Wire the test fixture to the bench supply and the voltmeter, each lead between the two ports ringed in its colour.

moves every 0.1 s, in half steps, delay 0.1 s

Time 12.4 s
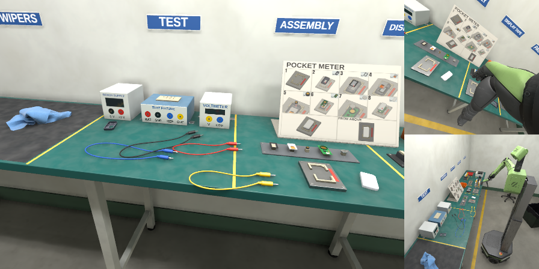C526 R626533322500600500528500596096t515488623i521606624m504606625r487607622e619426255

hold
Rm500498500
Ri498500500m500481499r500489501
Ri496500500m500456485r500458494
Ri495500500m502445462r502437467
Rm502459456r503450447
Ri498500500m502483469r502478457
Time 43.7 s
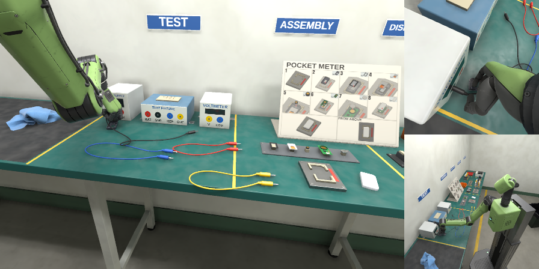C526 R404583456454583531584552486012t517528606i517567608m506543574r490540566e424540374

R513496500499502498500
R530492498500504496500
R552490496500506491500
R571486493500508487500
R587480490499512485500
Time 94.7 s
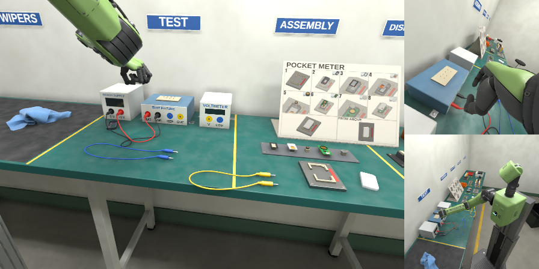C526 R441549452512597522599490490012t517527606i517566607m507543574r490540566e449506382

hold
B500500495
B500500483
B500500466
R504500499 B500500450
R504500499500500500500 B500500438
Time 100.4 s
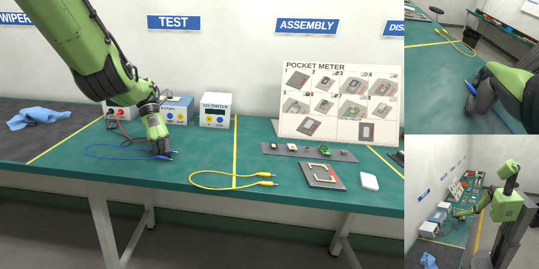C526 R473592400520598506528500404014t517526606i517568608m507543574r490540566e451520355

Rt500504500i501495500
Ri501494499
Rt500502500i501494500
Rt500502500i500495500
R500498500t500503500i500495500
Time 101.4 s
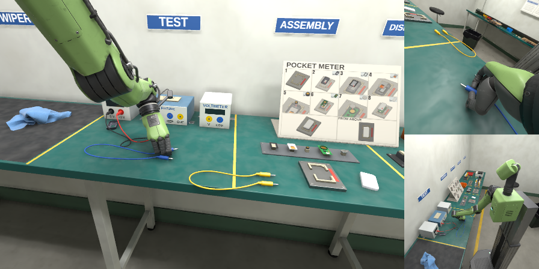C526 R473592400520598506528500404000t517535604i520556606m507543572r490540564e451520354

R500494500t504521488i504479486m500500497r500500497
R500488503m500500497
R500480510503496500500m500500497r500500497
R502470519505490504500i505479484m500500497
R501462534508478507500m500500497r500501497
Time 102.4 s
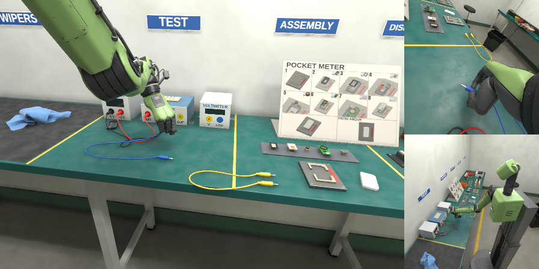C526 R471579416502598521561515422000t517536605i519556608m507544563r490542557e455519354

R484492562512438513500
R481502557513436510500
R481510554513438508500
R480518550512444506500
R484520542510454503500
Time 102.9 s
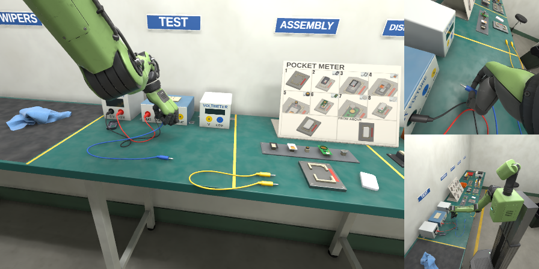C526 R466579433478594526591529471000t517536605i519556608m507544563r490542556e456519354

R489520536507466502500
R495516526506480501500
R497512520503490500500
hold
R500502503500500500500
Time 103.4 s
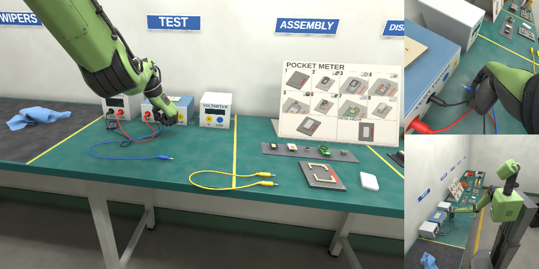C526 R464583439472593525594531489000t517536605i519556608m507544563r490542556e454518356

hold
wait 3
R501500504
R503500510498500501500
R506502521
R506504525496498501500
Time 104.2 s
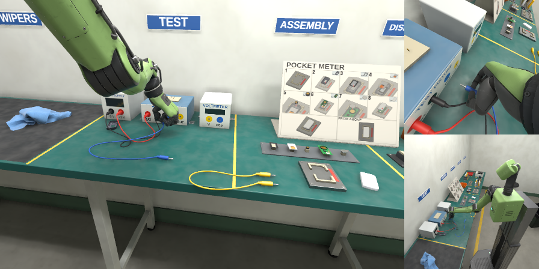C526 R464583440472593525594531488000t517536605i519556608m507544563r490542556e454518358

R507504530
R506502528497498502500
R505500524
R503498520
R504498515
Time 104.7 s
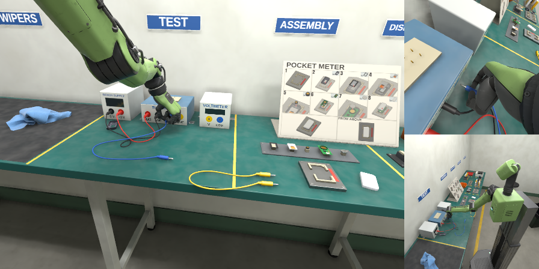C526 R466584447471593522594532489000t517536605i519556608m507544563r490542556e452513367

R501498512
R502500509500500500500
hold
R502500506500500500500
hold
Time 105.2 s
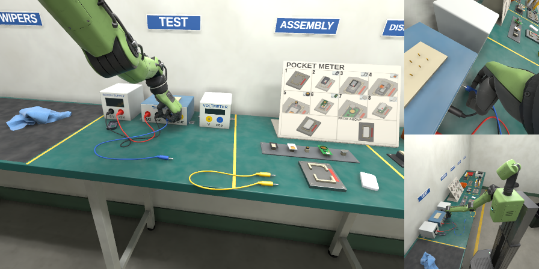C526 R466584450470593522594533489000t517536605i519556608m507544563r490542556e451511370

R501500502
hold
Rt505520488i505478483m500501500r499501499
hold
R500498503
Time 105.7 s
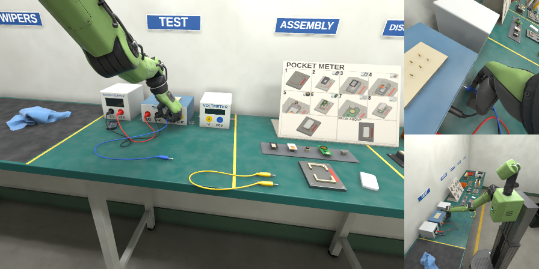C526 R466584450470593522594533489000t517536605i519556608m507545563r490543556e451511370

R500496507
R500496510
R500494513
R499494516501500502500
R499496518
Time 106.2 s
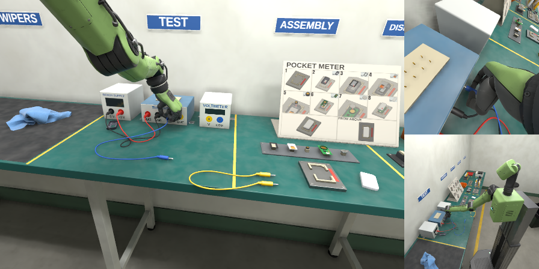C526 R466583451470593522594533489000t517536605i519556608m507545563r489543556e451510371

R497494520501500502500
R497494522501500502500
R498494524
R498494524
R497494520
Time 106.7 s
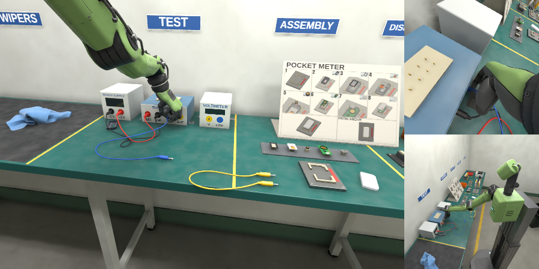C526 R466583453468592522593535488000t516536605i519556608m507545563r489543556e450508375

R495492516503498500500
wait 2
R496494515t505515492i504482488
Rt502505498i501493497
R497496512t500499500i500501500
R497496510500500500500t500498500i500501500
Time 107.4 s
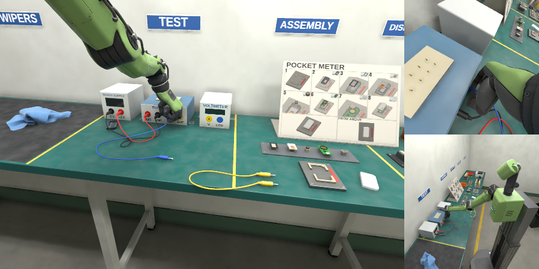C526 R466583453468592522593535488000t516536605i518556608m507545563r489543556e449508375

R498498501t500496500i500502499
R500498493499500498500t500495501i500502499
R502492486t500491501i499510499m500499505r500498504
R507484482499502496500t501493501i499510499m500498507r501497506
R508474477498502494500i499507499m500498507r501498507
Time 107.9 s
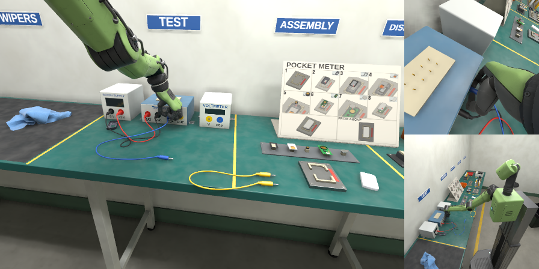C526 R466583453469593522593534488009t516530606i518563608m507545564r489543556e450509374

R506466471498504494500i500501500m499500506r500499506
R503462458498512494500m499500504r500500504
R502464446496522495500m500500503r500500503
R498474434495536496500i500499500
R499486426495546496500m500500501
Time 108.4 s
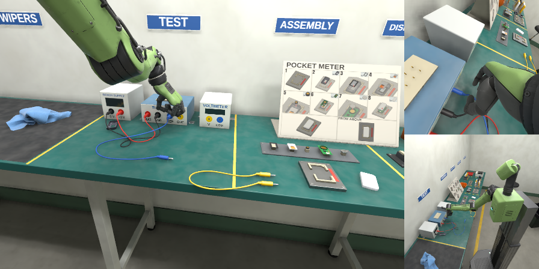C526 R468574444476594523593529479015t517526606i517569607m506543573r490540565e455514364

R500500417494556495500
R504510412494562492500
R502522406493562490500
R498532401493562488500
R496540398492560486500
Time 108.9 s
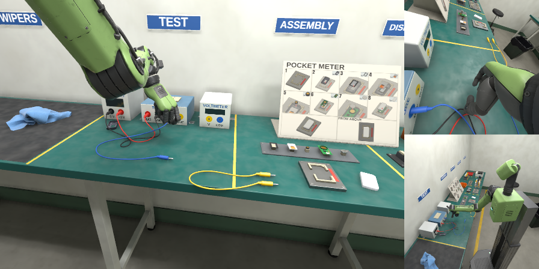C526 R469575420496597526571521433015t517526606i517568607m506543574r490540566e456520351

R495542401494556485500
R494540409492546486500
R494534422492536486500
R494524442493526490500
R494516462495516494500
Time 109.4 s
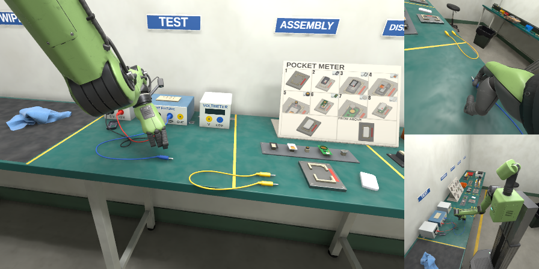C526 R469585397518597517539509408015t517526606i517568607m506543574r490540566e454524341

R497508482496508498500
hold
R498500501500500500500
R498500501
R500500500
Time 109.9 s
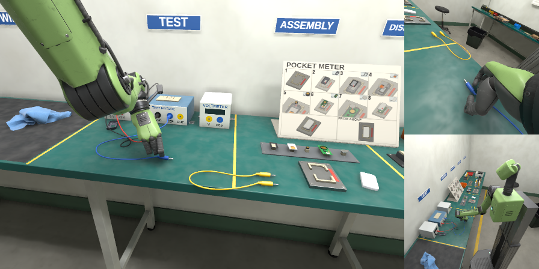C526 R468587393520597514534507406015t517526606i517568607m506543574r490540566e453524340

R503502498497500500500
R506504495
R510508493494500499500
R509512488492502499500
R508514487
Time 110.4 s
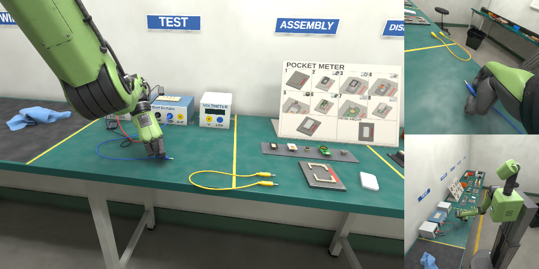C526 R470588392521597511534504406015t517526606i517568607m506543574r490540566e454524340

R506516488494502499500
R504516492
R500514497
R499510498498500501500
R500506500
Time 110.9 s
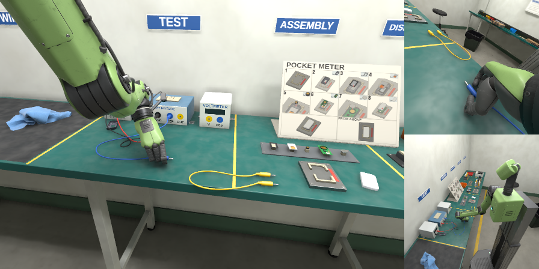C526 R471592389521598507533500405015t517526606i517568607m506543574r490540566e453524342

hold
hold
R500500500t501503500i501496500
R500498500t501504500
Ri500495500
Rt500503500i500495500
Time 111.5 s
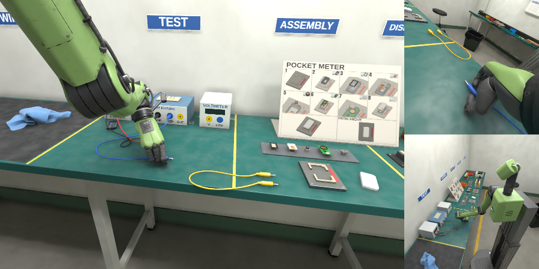C526 R471592390521598507533500405011t517528606i518566607m506543574r490540566e453524342

R500498500i500495500
R500498500t500502500i501495500
Rt500502500i501495500
Rt500503500i500495500
Rt500499500i500499500
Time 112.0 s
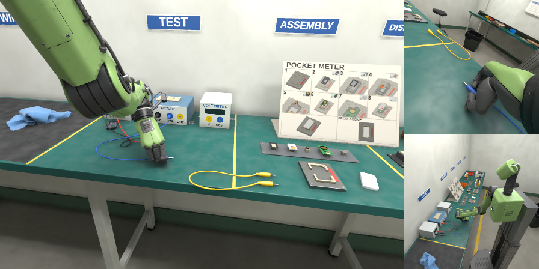C526 R471592390521598507533500405004t517532606i519559608m506543574r490540566e453524342

Rt501508496i501492495m500500499r500500499
Rt502517490i503484488m500500497r500500497
Rt503523486i505480485
Rt503521487m500500497r500500497
Rt503522487i504479485m500500497r500500497
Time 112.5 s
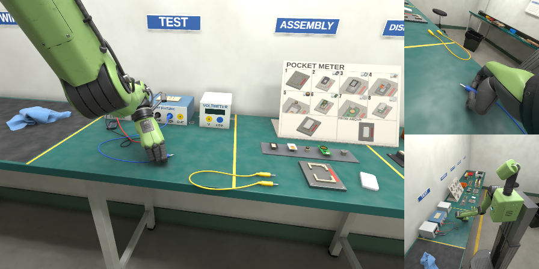C526 R471592390521598507533500405000t518535605i520556607m506543572r490541564e453524342

Rt503521488m500500497
Rm500500497r500500497
Ri505478483m500500497
R501496502m500500497r500501497
R501490504503498500500
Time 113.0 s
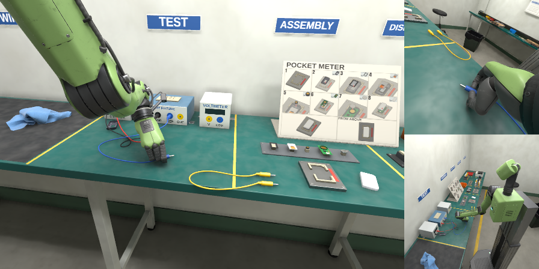C526 R471592390521598507533500405000t517537605i519556608m506543567r490541559e453524342

R504482515506496501500m500501497r500501498
R508474521507492500500
R519466538508486501500r500501499
R531462552507480502500
R548458564507474502500
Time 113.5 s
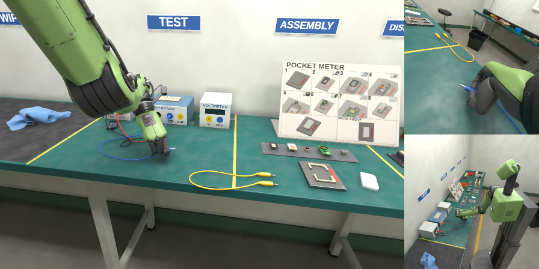C526 R473586396519597514540505408000t517537605i519556608m506544563r490542557e457522343

R559456571504468502500
R565456573502464503500
R568454574500462503500
R571456571498460501500
R571456571498456501500
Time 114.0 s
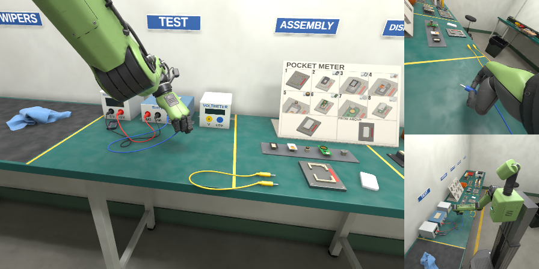C526 R489574415511597520565508424000t517537605i519556608m506544563r490543556e466515353

R571458571498454501500
R571458571497452500500
R571460571499450498500
R570462570499448496500
R564466562499452496500
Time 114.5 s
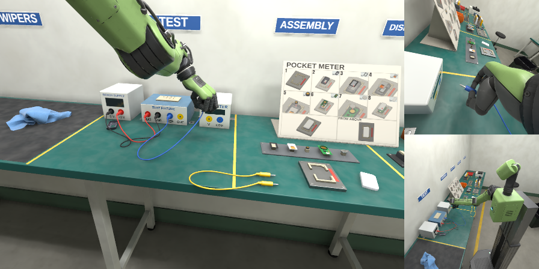C526 R505565431503598521588507453000t517537605i519556608m506544563r490543556e472507360

R557472552500458493500
R541480537500468493500
R527486522499478496500
hold
hold
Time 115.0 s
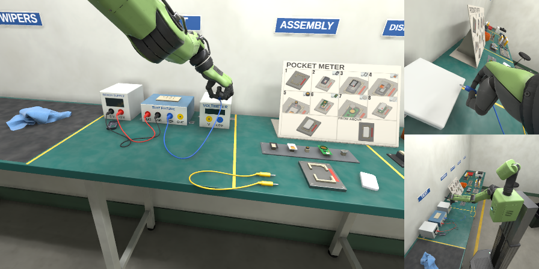C526 R518559444500598520599503485000t517537605i519556608m506544563r490543556e476501365

R499500498502500499500
hold
hold
Rt503520488i505478482m500501499r500501499
R500508500e498508501
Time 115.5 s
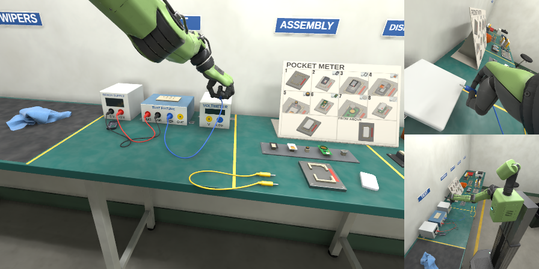C526 R518559444501598520599502486000t517537605i519556608m506544563r490543556e476501365

R500522500e498522501
R498538501e498536501
R498552501e497544502
R498558501e497548502
R500554500e498548501
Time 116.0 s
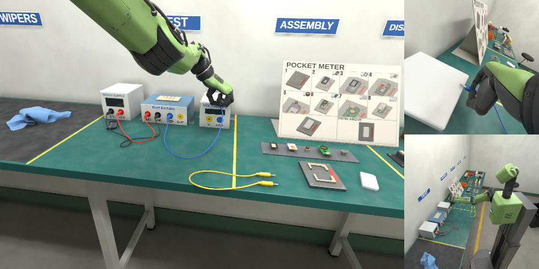C526 R518568444500598521599503486000t517537605i519556608m506545562r490543555e476510365

R500552500e498548501
R501548502e500546500
R498548501t504520488i504482488e498546501
R497544500t504520487e500546500
R497532500i504482486e503544500
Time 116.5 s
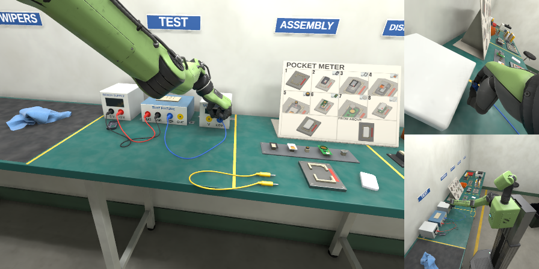C526 R518580444500598521599503486000t517540604i520550606m506545562r490543555e476520365

R500516500t505522484i505480484
hold
Rt505523484
hold
Rt505523483
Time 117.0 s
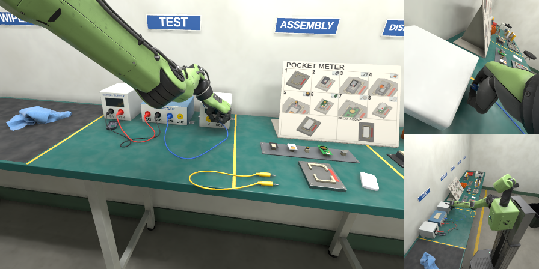C526 R518583444501598520599502486000t516541606i520550607m506545562r490543555e476526365

R500500500t504521486i504482486m500500501
R500496497499500498500t504520486i504483486r500499501
R501488492499500496500t504519487i504483487
R502484479500500493500t504518487i504484487m500499501
R500482467500500490500t504519486i504483486r500500501
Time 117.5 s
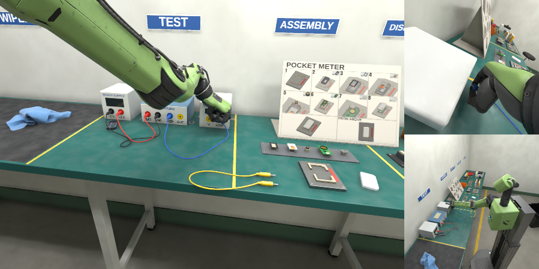C526 R518582443502598520599501486000t516541606i519550608m506545563r490543556e477526364

R495488456502500489500
R490496450500498490500t504520486i504482486
R487508457498498494500t504519486i504483486
R490518470498498497500t503516490i503486490r500500499
R493518488t503512492i502489492m500501499
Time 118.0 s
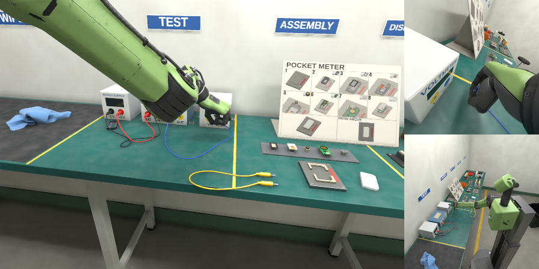C526 R517581432510597520599493487000t516541606i520550608m506544564r490543557e482528352

R497514500500500503500t503509494i502492494
R499508506
Rt503511493i502490493m500500501
Rt503512493
Rm500499500
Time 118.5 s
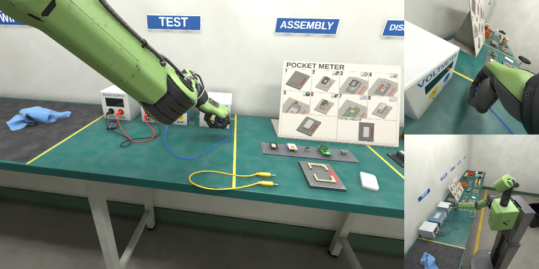C526 R516583431509598520599494487000t516541606i519550607m506545563r490543556e482529351

Rm500500499
R500498490499504498500t502507495i501494495m500500501r500500501
R500496477499508498500t501498500i499505499m500500504r500499505
R501494462499514496500t500488500i498514500m500498508r500498508
R501492452498518494500t500486502i497516501m500499509r500500507
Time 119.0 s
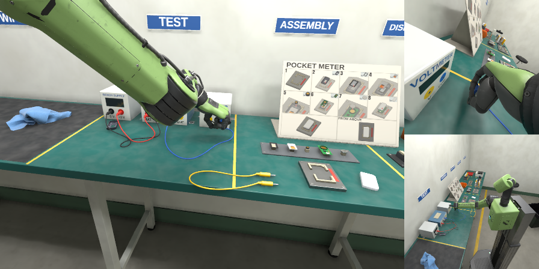C526 R517583428511598519598492483000t517540606i520553607m506545565r490542559e482529350

R501492454498518494500t500487502i498512501m500500508r500499505
R501492462498514494500t500494500i498506500m500501507
R500496477499508496500t500499499i499501500m500500502
R500498490499504498500
hold
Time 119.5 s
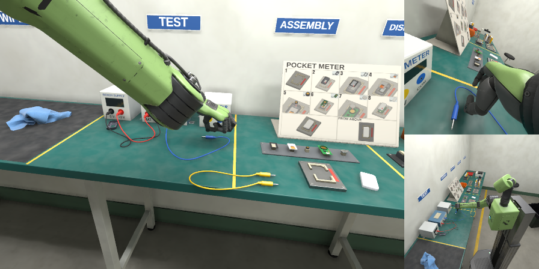C526 R517581419517597517595488472014t517526607i517567608m506544575r490540566e485529344

hold
R498498504496494501500t500497500i500502500
R498492507493488500500
R497486512487478500500t500498500
R496482518480468500500
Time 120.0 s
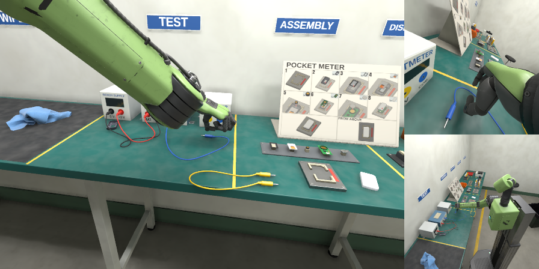C526 R517580420516598514597487477016t517525606i517569608m506543575r490540566e485529345

R494482522474458499500
R491484522470452497500
R487492520469448498500
R486502518469448498500
R484514515469450498500
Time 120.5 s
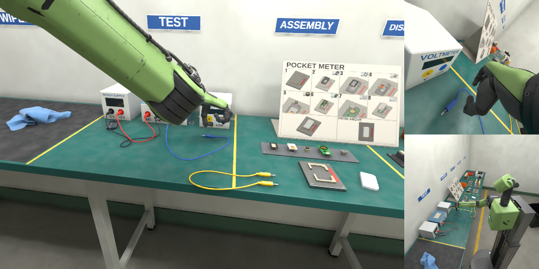C526 R515577424516599495597486520016t517525606i517569608m506543575r490540566e486527347

R484520512469450498500
R482524509472454499500
R484526505476460498500
R488522504483472500500
R492516503490482500500
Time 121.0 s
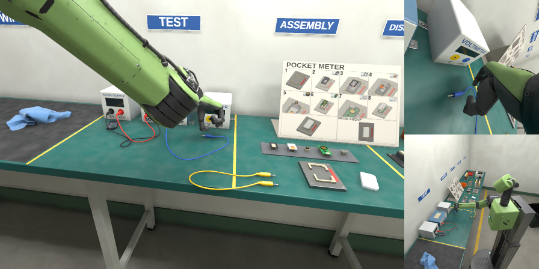C526 R511582426522595479581494559016t517525606i517569608m506543575r490540566e483529347

R494508502494490499500
hold
R500500500500500500500
hold
R500500500
R498504501
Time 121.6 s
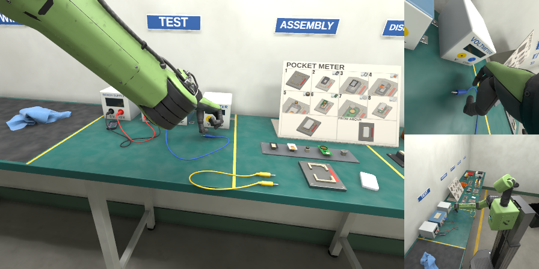C526 R510584426523594476577497564016t517525606i517569608m506543575r490540566e482530348

R497508502498498501500
R496514505500498503500
R496520505500498503500
R496524505500498503500
R495524504500498503500
